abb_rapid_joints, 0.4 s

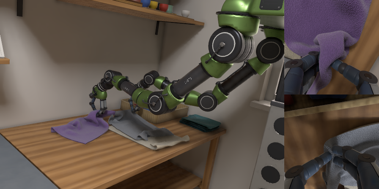R joints -18 32 74 -11 -62 -156, 717 -29 74, 9 10 -99, -99 5 -9, 0, tips 0 -8 143, 12 9 146, -12 9 145. L joints -2 37 65 -11 -58 -163, 772 211 72, 9 0 -100, 97 21 9, 2, tips 0 4 140, 12 -13 146, -12 -16 147. Torso joints 588. Base. Camera -284 1087 533, 63 -74 -23, -73 -67 13
T_ROB_R: MoveAbsJ [-17.6,31.8,74.5,-11.3,-62.0,-156.0], vmax, fine, tool0;
T_ROB_R: g_MoveTo 0.0;
T_ROB_R: Set_thumb [0.0,-8.3,142.7];
T_ROB_R: Set_index [11.5,8.9,145.6];
T_ROB_R: Set_middle [-11.5,8.7,145.2];
T_ROB_L: MoveAbsJ [-2.4,37.0,65.3,-10.9,-58.1,-163.3], vmax, fine, tool0;
T_ROB_L: g_MoveTo 2.0;
T_ROB_L: Set_thumb [0.0,4.5,140.1];
T_ROB_L: Set_index [11.5,-13.1,146.0];
T_ROB_L: Set_middle [-11.5,-16.2,146.6];
Set_torso [587.9];
Set_base [0.0,0.0,0.0];

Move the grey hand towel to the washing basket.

T_ROB_R: MoveAbsJ [-16.6,32.1,71.0,-9.8,-60.8,-156.4], vmax, fine, tool0;
T_ROB_R: Set_thumb [0.0,10.9,132.3];
T_ROB_R: Set_index [11.5,-7.0,137.3];
T_ROB_R: Set_middle [-11.5,-8.3,137.2];
T_ROB_L: MoveAbsJ [-3.4,38.6,59.9,-12.8,-56.7,-161.7], vmax, fine, tool0;
T_ROB_L: g_MoveTo 0.0;
T_ROB_L: Set_thumb [0.0,-8.1,133.0];
T_ROB_L: Set_index [11.5,4.4,138.1];
T_ROB_L: Set_middle [-11.5,5.3,137.2];
Set_base [0.0,-0.1,0.0];
